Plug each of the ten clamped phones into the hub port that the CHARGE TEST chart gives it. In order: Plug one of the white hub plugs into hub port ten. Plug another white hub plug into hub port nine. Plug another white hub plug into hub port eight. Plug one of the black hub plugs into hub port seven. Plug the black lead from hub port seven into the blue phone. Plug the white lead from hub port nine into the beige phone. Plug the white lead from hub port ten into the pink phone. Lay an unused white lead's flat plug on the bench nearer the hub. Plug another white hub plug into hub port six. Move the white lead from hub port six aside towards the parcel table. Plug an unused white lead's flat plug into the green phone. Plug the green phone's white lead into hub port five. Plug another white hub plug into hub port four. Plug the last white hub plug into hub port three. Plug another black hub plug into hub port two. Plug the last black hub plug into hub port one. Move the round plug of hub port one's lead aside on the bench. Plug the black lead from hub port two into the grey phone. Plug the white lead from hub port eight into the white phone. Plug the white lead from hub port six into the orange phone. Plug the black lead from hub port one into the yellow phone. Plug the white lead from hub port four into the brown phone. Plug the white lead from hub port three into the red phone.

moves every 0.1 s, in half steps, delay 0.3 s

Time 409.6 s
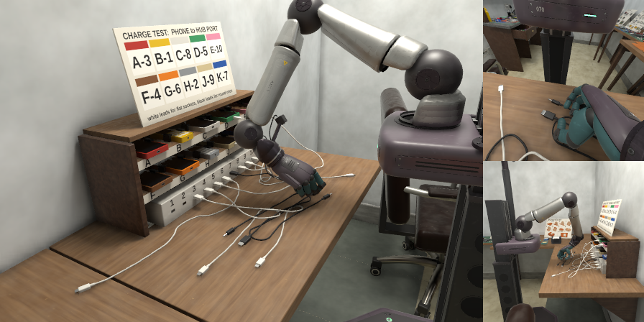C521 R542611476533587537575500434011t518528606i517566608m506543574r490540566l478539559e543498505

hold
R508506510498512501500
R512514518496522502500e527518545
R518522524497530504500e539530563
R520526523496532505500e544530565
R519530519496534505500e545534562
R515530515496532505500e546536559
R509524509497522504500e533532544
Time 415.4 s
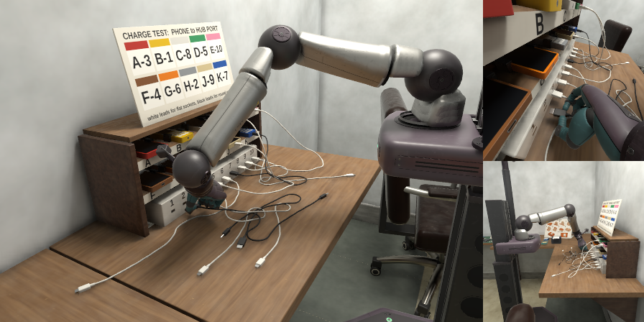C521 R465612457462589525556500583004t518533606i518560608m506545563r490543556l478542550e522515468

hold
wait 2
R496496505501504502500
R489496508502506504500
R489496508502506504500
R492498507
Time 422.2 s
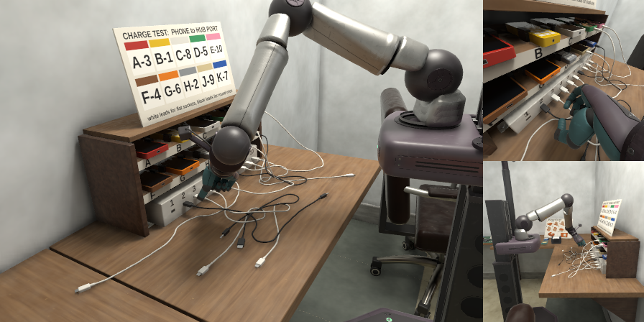C521 R475598450452588501502500600011t517528606i517565608m507544573r490540565l478539558e532491475

R555482468498408501500e557454553
R556486465498408501500e556462556
R553500464498410501500l501500501e544484565
R548520462498410501500
R538546466498410501500
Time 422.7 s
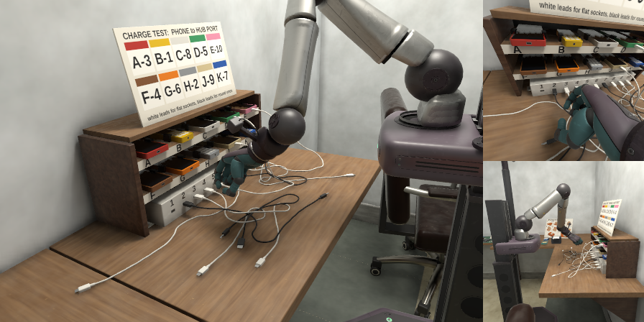C521 R486594443460587473443500582011t517528606i517565608m507544574r490541566l478539559e544479485

R527564470498416501500
R514576476496434502500
R506576481498458501500
R501556490498480501500
hold
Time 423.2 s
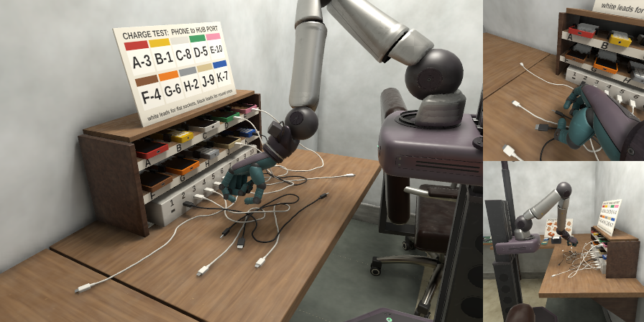C521 R495602434486587453404500529011t517528606i517565608m507544574r490541566l479539560e546488501

R500508500498498501500
hold
hold
R496512480504512498500
R492526461508524498500e445518432
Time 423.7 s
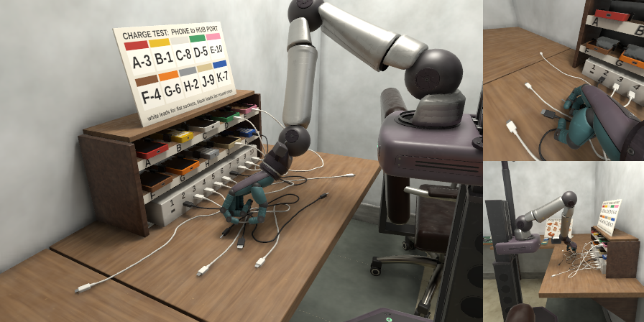C521 R496611432492587451401500515011t517528606i517565608m507544574r490541566l479539560e544497505

R494534455510532497500e435524415
R500532470510532497500
R508522485508522498500
R514512492504512500500
R519504494
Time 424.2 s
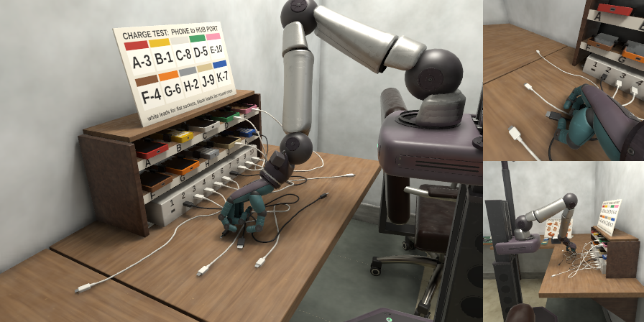C521 R494615426487589455404501529011t517528606i517565608m507544574r490541566l479539560e535500494

R524502494
R521504493
R511506496
R504506500
hold
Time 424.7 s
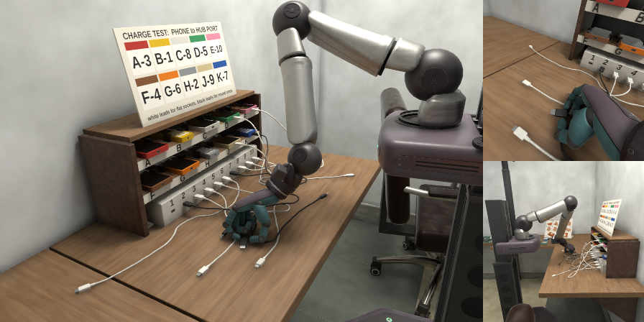C521 R498618424484590459407500536011t517528606i517565608m507544574r490541566l479539560e532502490

hold
Rt500505500i500495500
hold
hold
Rt500500501i500499500
Rt501502499i501496498m500500499r500500499l500500499
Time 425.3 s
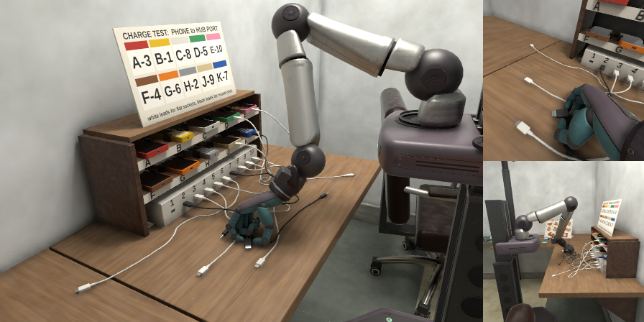C521 R498619424484590459407500536008t517530606i518564608m507544574r490541566l479539560e532503490

Rt501506497i502492496m500500497r500500497l500500497
Rt501510495i502488494
Rm500500497r500500497
Rm500500497r500500497l501500498
Rm500500497l501501498
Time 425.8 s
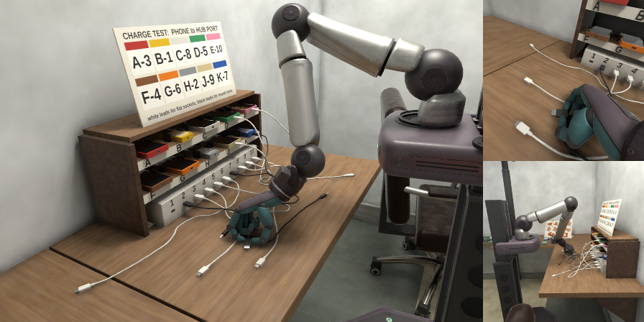C521 R498619424484590459407500536004t518533606i518560607m507544572r490541564l479539557e532503490

Rt500510495i502489495m500500497r500500497l501501498
Rm500500497r500500497l500500498
hold
Rm500500497r499501497l500500498
R501484502500504500500
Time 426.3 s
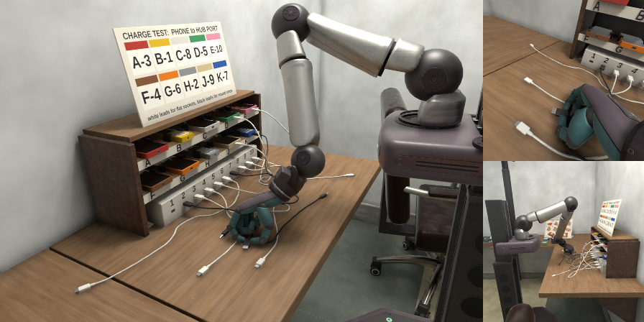C521 R498619424484590459407500536004t518533606i518560607m507544568r491541560l479540555e532503490

R496458509500514500500
R488436516500530500500t500509496i502490495m500501498r500501499l500501498
R480430522500552500500t500505497i501493497r500501499
R475442525500570500500t500504498i501494498
R468458529500578500500t500505497i501493497r500501499l500501499e493482454
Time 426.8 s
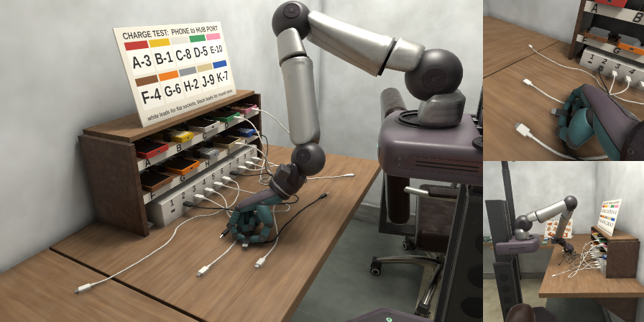C521 R497613425481590460410500543004t518533606i518560608m507544564r490541557l479540552e533498488

R463472532500582500500t500507497i501492496l500501500e484504459
R460484531502584499500t500508496i502491495e478520460
R459492529502584499500t500509496i502490495e473530458
R458496527502584499500t500510495i502489494e471538459
R457502526500584500500t500511495e470546462
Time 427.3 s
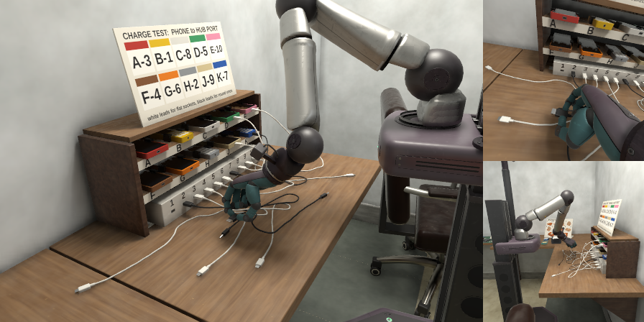C521 R489604432463590476447500585004t518533606i518560608m507545563r490543556l478542551e532493479

R456506524500584500500e468554463
R453512523500584500500t500509496i502490495
R450516521502582499500t501510495i502489494
R445522521500580500500t501509496i502490495
R442526523500578500500t501510495i502489494
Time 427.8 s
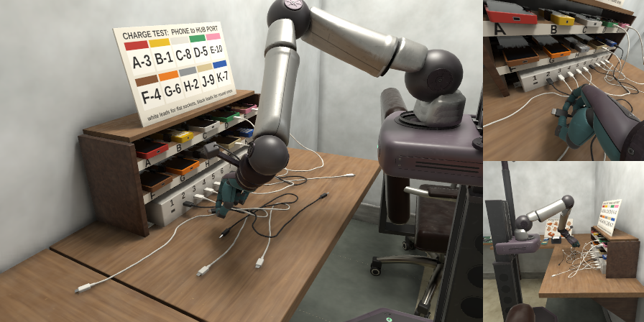C521 R478605439456590503509500600004t518533606i518560608m507545563r490543556l478542551e526503471

R438526529500562500500t500511495
R435524535501536502500
R443516533
R462508526
R480502513t501507496i502492495
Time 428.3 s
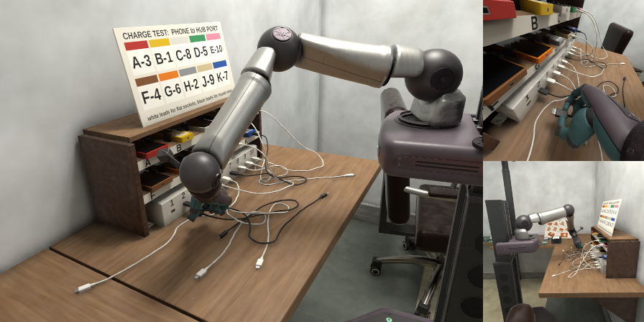C521 R465611445465590525557500582004t518533606i518560608m507545563r490543556l478542551e521520462

R490498508t500505498i501495497
R496498505
R499498503
hold
hold
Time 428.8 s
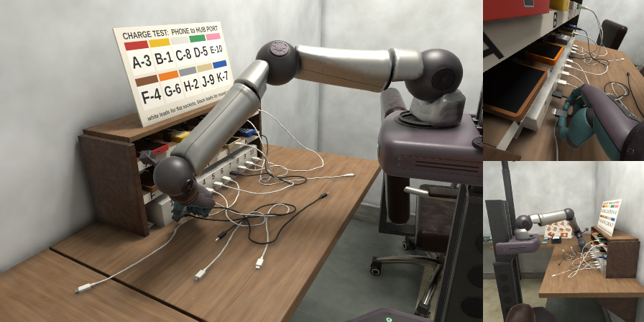C521 R459612448464590526558500582004t518533606i518560608m507545563r490543556l478542551e520523461

R496498505500504500500
R491498509500508500500
R490498510
R492500507
R496498505
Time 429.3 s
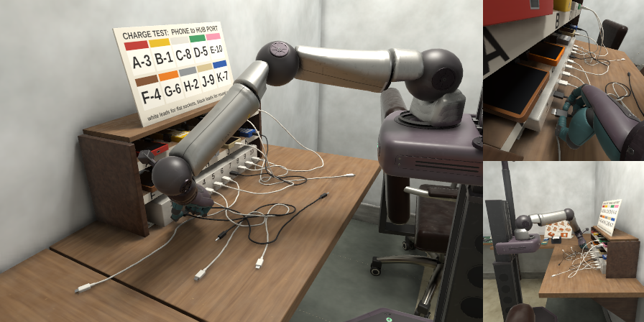C521 R458612449465590526559500581004t518533606i518560608m507545563r490543556l478542551e520524461

R496498505
R496498505
R496498505
hold
Ri501493497
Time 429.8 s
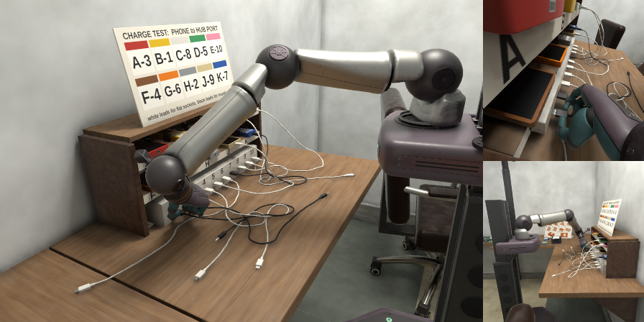C521 R456612450465590527560500580004t517533606i518560608m507545563r490543556l478542551e520525460

Rt502507497i502492496
Rt502508496
Rt502509496i502490495
Rt502512494i502487493
Rt503519489i503482488m500500501r500500501
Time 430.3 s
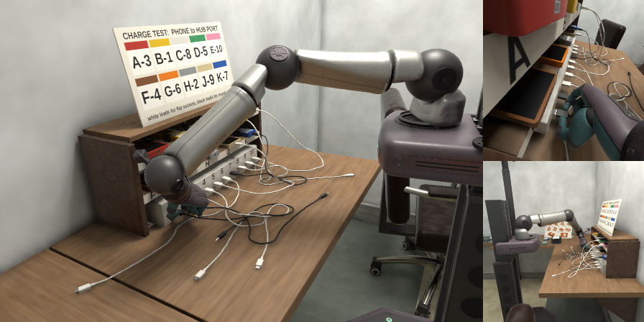C521 R456612450465590527560500580004t517533606i519560608m507545563r490543556l478542551e520525460

R500498504t503521487i504480486
R498498505t503522487i504479486m499500500r500501500
R497498506i504479486m500500499
R495498507
R493498508
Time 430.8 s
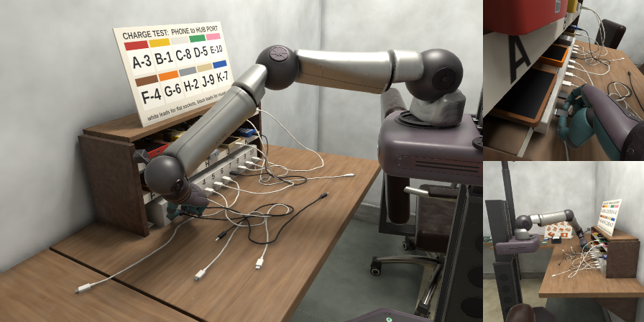C521 R456612450465590527560500580004t518533606i519559608m506545564r490543557l478542551e520525460

hold
Rt503517491i503483490
Rt501506497i501494497
Rt500499500i500501500
Rt501496502i499503500
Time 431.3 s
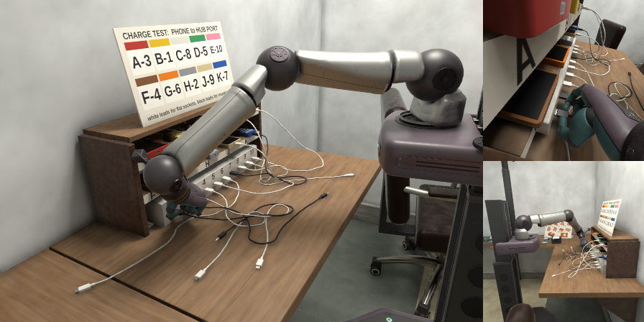C521 R455612451465590527560500580004t517534606i518560608m507545563r490543556l478542551e520525460

Rt501495502i500504500
Ri500503500
R503498501t500499499
Ri499502500
R504498500i499502500
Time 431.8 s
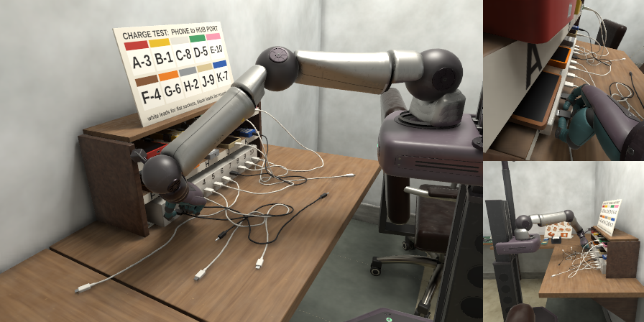C521 R454612451465590527561500580009t517529608i518562608m507545563r490543556l478542551e520526460

R517498493i499502500
R529500486502500504500
R533500485i500502501
R526500486503500505500m500500501r500499501l500500501
R518498490m500499505r500498503l501498502
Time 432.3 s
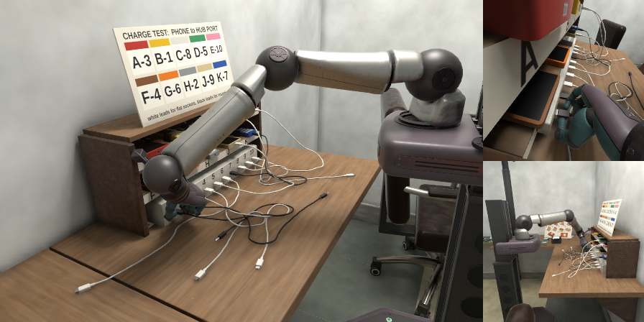C521 R457612450464589527560500580010t517529607i517565608m507545563r490543556l478542551e520525460

Rt501500500i500500499m500499506r500499503l500499503
Ri500499499m500500506r500498506l501498505
Rt501505500i501494500m500500508r500498508l501498507
Ri500495500
Ri500495500
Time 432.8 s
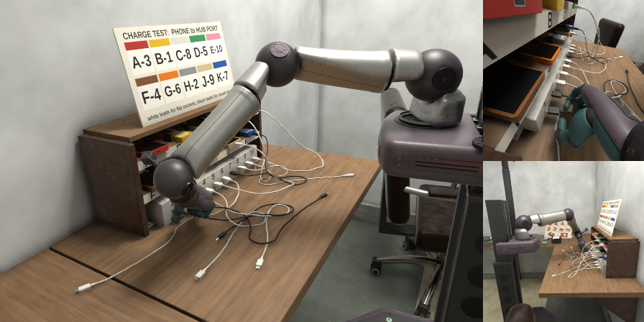C521 R460612448463588528560500580010t517529607i518565608m507544569r490541561l478540555e520523460

Ri501494500
Rt500501500i501495500
Rt500501500i501495500
Rt500503500i501494500
Rt500503500i501495499
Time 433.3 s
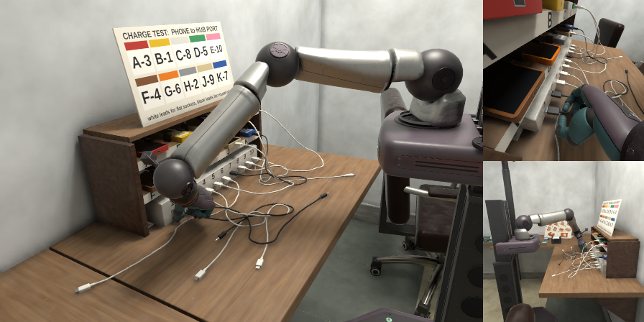C521 R460612448463588528560500580001t518534607i519557608m507544575r490540566l479539560e520523460

Rt500504500i501495499
Ri500495498
Rt500504499
Rt500505499i500499499
Rt500501499
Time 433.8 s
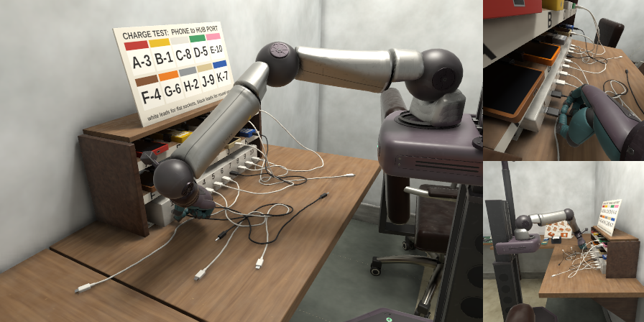C521 R460612448463588528560500580000t518538607i520552609m507544575r490540566l479539560e520523460

Rt501509494i502491494m500500498r500501498l500501499
Rt502517489i503483488m500500497r500500497l500500497
Rt503522484i505479483
Rm500500497r500500497l501500497
R498496505t503522484m500500497r500500497l501501497
R496496509m500500497r500500497
R492496511m500500497r500500497l500500498
R489498513m500500497r500500497l500500498
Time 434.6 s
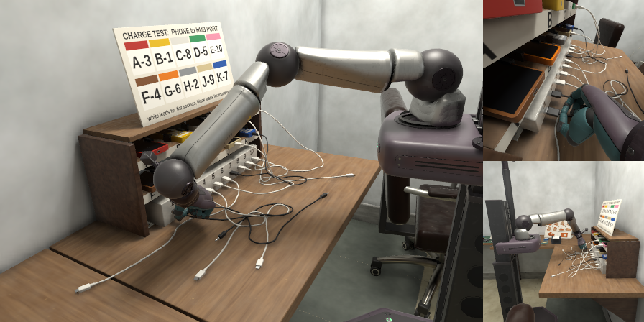C521 R459612448463588528560500580000t518540607i519550608m507544570r490540562l479539555e520523460

R484498516m500500497l500500498
R483500519i505480484m500500497r500501498l500501498
R485502518m500500497r499501498
Rl500501499
R491502512m500501498r499501499l500501499
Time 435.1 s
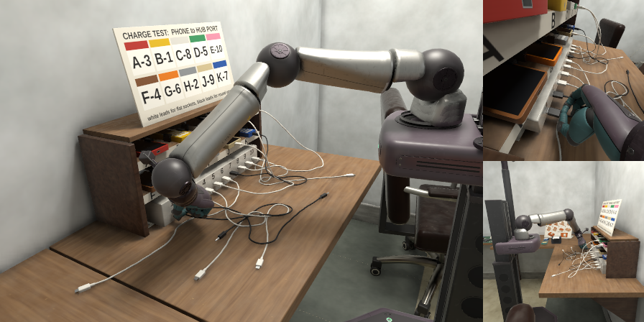C521 R458612449463589528560500580000t518540606i519550608m507544565r491540558l479540552e520524460

hold
Rr500502499l500501499
hold
hold
R501500502500500500500
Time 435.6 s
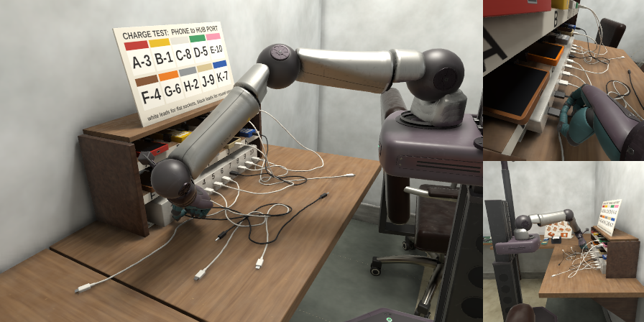C521 R458613449463588528560500580000t518540606i519550607m507545563r490542556l478542551e520524460

hold
hold
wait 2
R503498501
hold
hold
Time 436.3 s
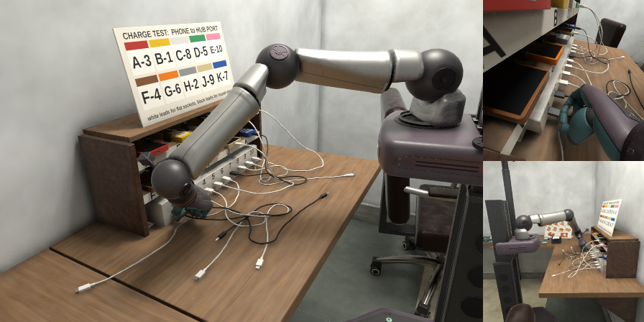C521 R458613449463589528560500580000t518540606i519550607m507545563r490543556l478542551e520524460

hold
R503498501
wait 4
Rt503518487i504484487m499500501r500500501l500500501
Rt501507495i501496495m499501504r500499502l500500503
Rt500496500i499508500m499499509r500499505l500499505
Rt500493500i499510500m500498509r500498508l501497507
Rt500493500i499510500l501498505
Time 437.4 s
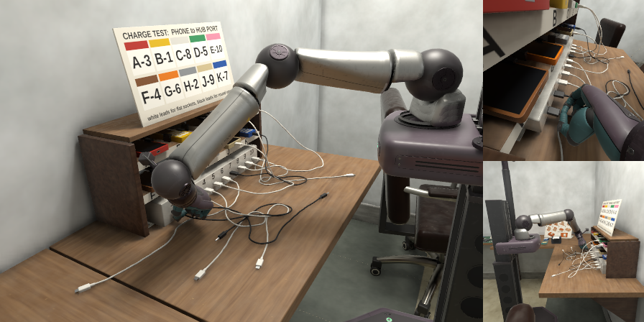C521 R458613449463589528560500580000t518540606i519550608m506545563r490543557l478542551e520524460

Rt500493501i499506501m500499503r500499505
Rt500498500i500501500m500500502l500500502
hold
R504492500i500499500
R507482501t500499500i500501500
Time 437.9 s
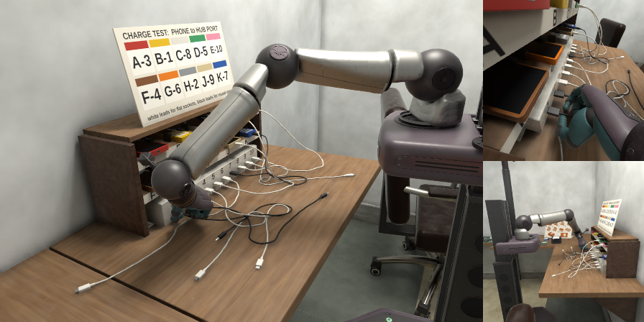C521 R458613449463589528560500580005t518532606i518562608m506543573r490540565l479539558e520524460

R519466492501490502500
R533454482501474502500
R546450475501450502500
R551456477500430500500
R552468483500416500500
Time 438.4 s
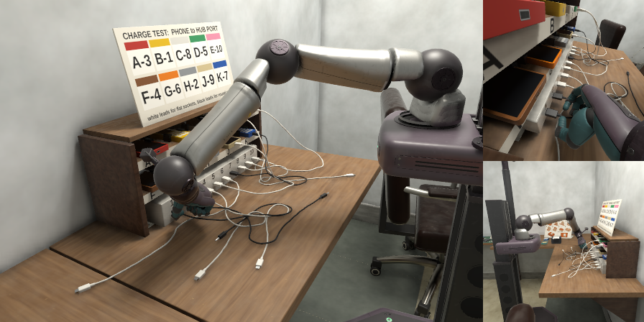C521 R460609447461588526555500583006t518532606i518562608m506543574r490540566l478539560e521519462

R552480487501410502500
R554490491499408503500
R555496493499408503500e542438564
R556498494498408501500e545446569
R556500494500408500500e547454570
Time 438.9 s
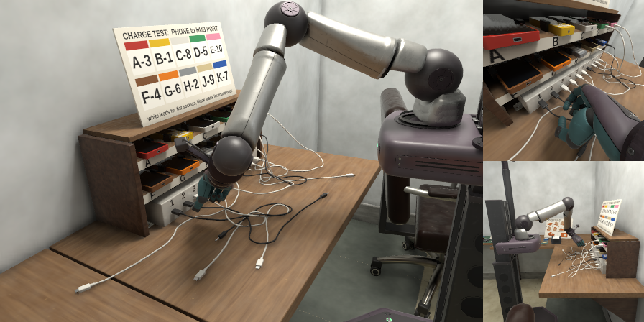C521 R471602442451587499497500600006t518532606i518562608m506543574r490540566l478539560e528499473

R556504494498408501500e548462572
R558512493498408501500e547480577
R551530493498424501500e528508572
R540552494498446501500e505542559
R523550496498470501500e492548539
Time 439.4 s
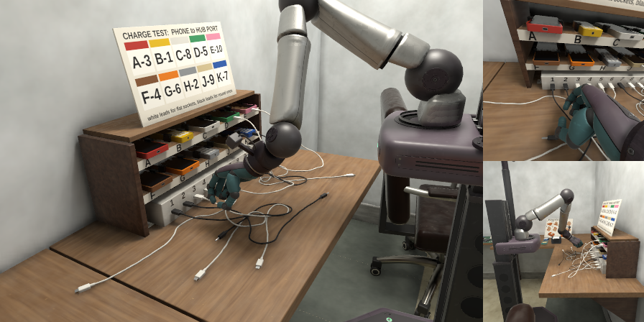C521 R483603440463587467433500574006t518532606i518562608m506543574r490540566l478539560e538489488

R511530499
hold
R503500501
hold
hold
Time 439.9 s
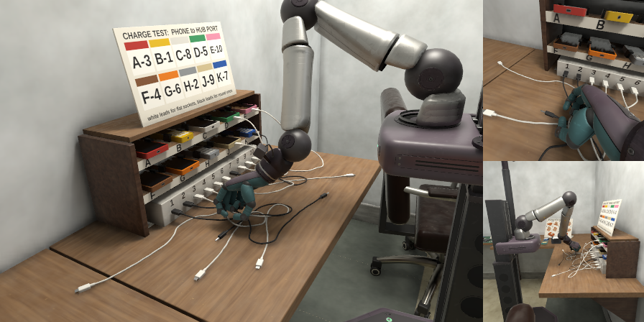C521 R488611438472587458417500555006t518532606i518562608m506543574r490540566l478539560e538496496

R492510489507504496500
R478524473517508489500
R475532463517508489500
R481530469511506492500
R491522487
R491512500
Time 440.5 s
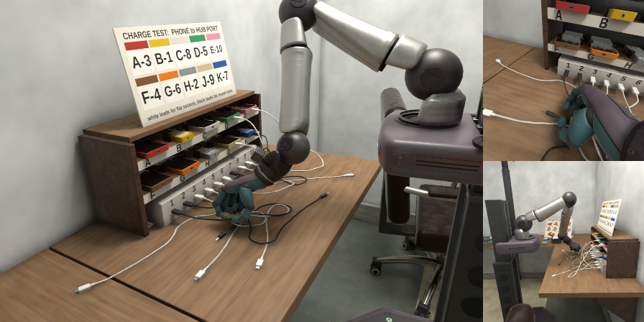C521 R486614436475590464418500558006t518532606i518562608m506543574r490540566l478539560e533496487

R489506508
R486502512
R488504511
R493506508
R499506503
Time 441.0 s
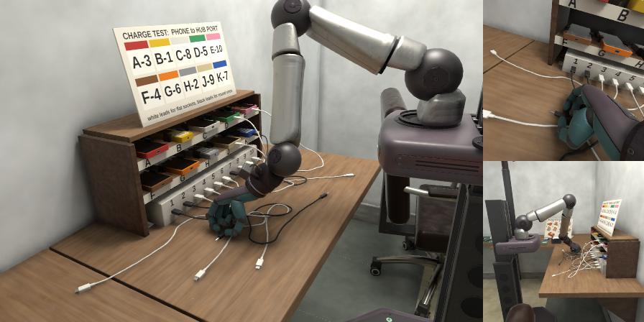C521 R483618434476592467419500559006t518532606i518562608m506543574r490540566l478539560e531499484

hold
hold
Rt500505500i500495500
hold
hold
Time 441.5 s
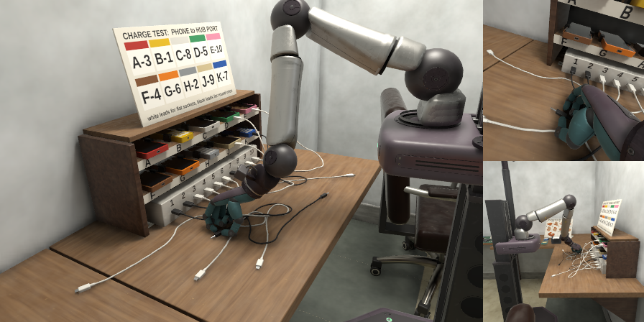C521 R481619435476592467419500559006t518532606i518562608m506543574r490540566l478539560e531500484

Ri501495500
Rt500499499i501498499
Rt500504497i501494497m500500497r500500497l501500498
Rt501508496i502491495
Rt501506498i501494497m500500497r500500497l501500497
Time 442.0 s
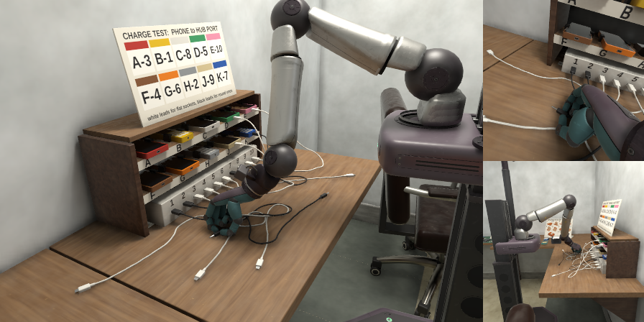C521 R481619435476592467419500559000t518536606i519557608m506543574r490540566l478539560e531500484

Rt500504499i500496499m500500497r500500497l501500497
Ri499496498m500500497r500500497
Rm500500497r500500497l500500498
Ri501495498m500500497r500500497l500500498
Rm500500497l500500498
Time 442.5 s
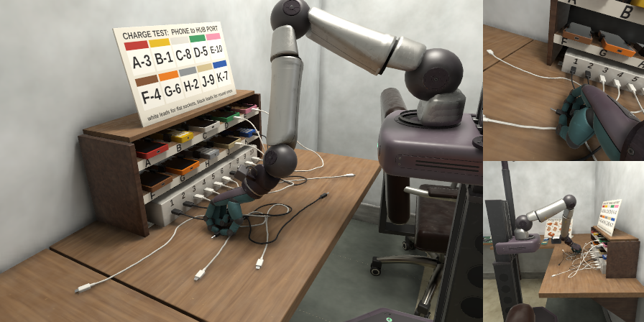C521 R481619435476592467419500559000t518536606i519556608m506543570r490540562l479539556e531500484

Rt501505498m500500497r500501497l500501498
R498496496t501507497i501493497m500500497l500501498
R488482482i501493496
R474468464498502501500t501505498i501495498m500501498r500501499l500501498
R462468448
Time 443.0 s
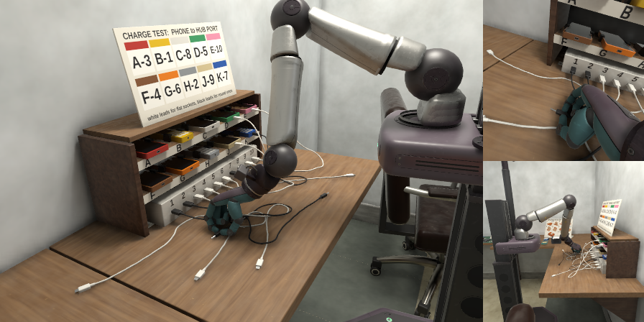C521 R481619435476592467419500559000t518536606i519556608m506543565r490540558l479540553e531500484

R456478440497502504500m500501499r499501499l500501499e487502459
R452488437497502504500r499501499e481516458
R452494437497504504500e480524454
R451498436e480524451
R453502435498504501500e479530450
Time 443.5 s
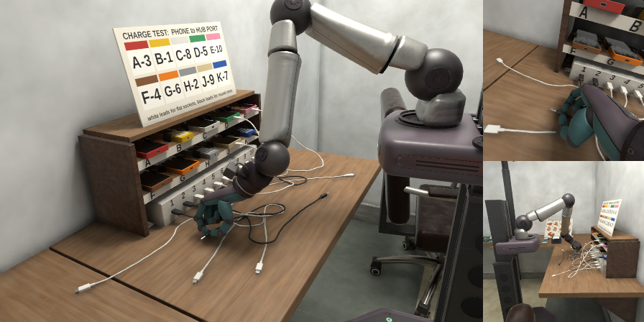C521 R474614426475591467420500560000t518536606i519555608m506545563r490542557l478541551e529499476

R453506435
R456512440498502501500
R463518449
R474520464
R485514481
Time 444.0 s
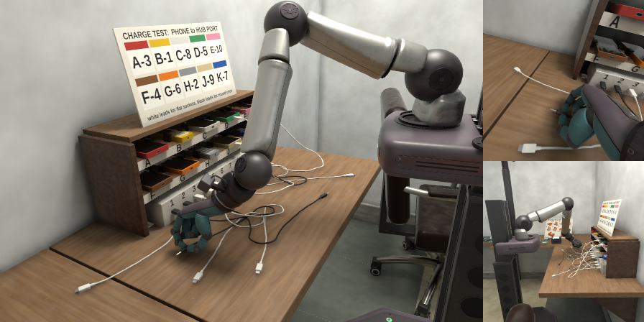C521 R463615411474590466422500562000t518536606i519555608m506545563r490542556l478542551e525505466

hold
hold
hold
Rt500505498r500501500
Rt500502499i500498499
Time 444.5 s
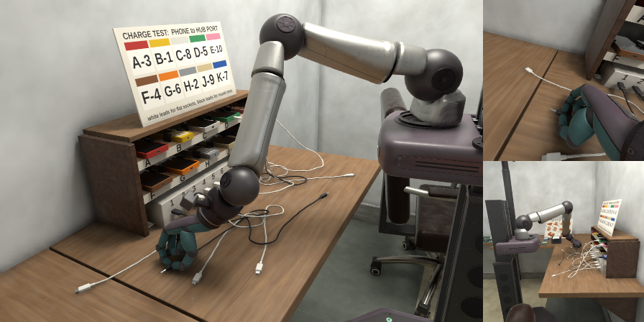C521 R458618405473590466422500562000t518536606i519555608m506545563r490542556l478542551e523509461

Rt500499500i500501500r500499500
Rt501497500i500503500r500499500
Rt501495502i500505500
Rt500496500
Rt500499500i499504500m500499503r500499502l500499502
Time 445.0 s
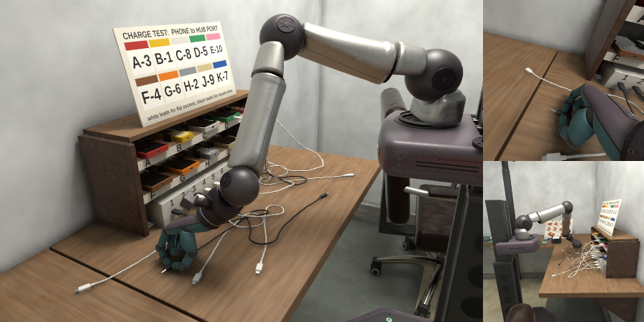C521 R458618405473590466422500562001t517535606i519556609m506545563r490542556l478542551e523509461

Rm500499507r500499504l500499503
Rm500499509l501497504
R504492503r500500506l501499505
R507484508m500500504r500500505
R516460512500508500500m500500503r500500504l500500503
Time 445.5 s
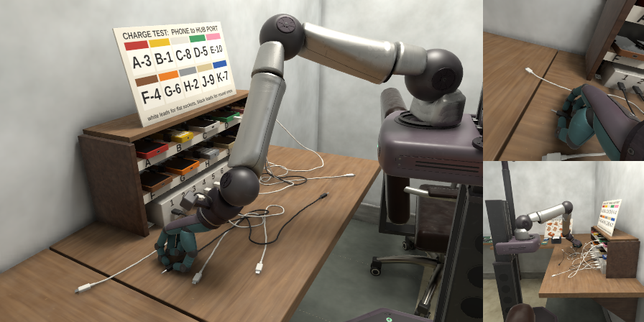C521 R458618405473590466422500562006t518532606i518562608m506543567r490541559l478540553e523509461

R526436515498518501500r500500502
R545418521498536501500r500500502l500500502
R563414532501554502500
R577422540501568502500
R586436544500576500500
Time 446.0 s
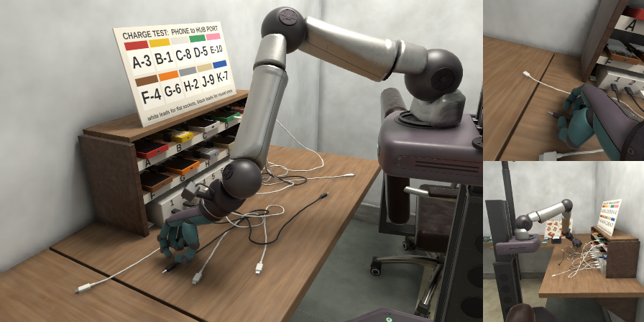C521 R460611407471590467426500567006t518532606i518562608m506543574r490540565l478539558e526501463

R589452550500580500500
R589462550500582500500e506488485
R586472549501582502500
R584478550501584502500
R581482549501584502500
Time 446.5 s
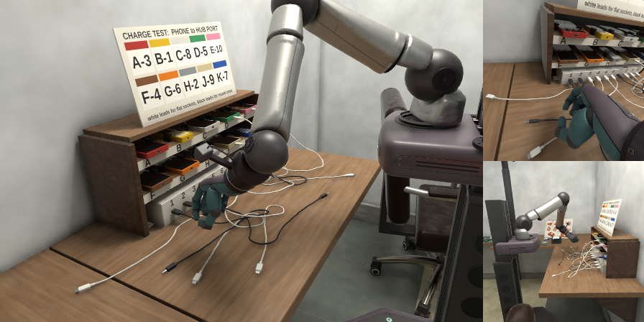C521 R477596417457589486470500595006t518532606i518562608m506543574r490541566l478539559e530491459

R579482548500584500500
R579484548500584500500
R577486549502584499500
R575488550503586501500
R572490549503586501500
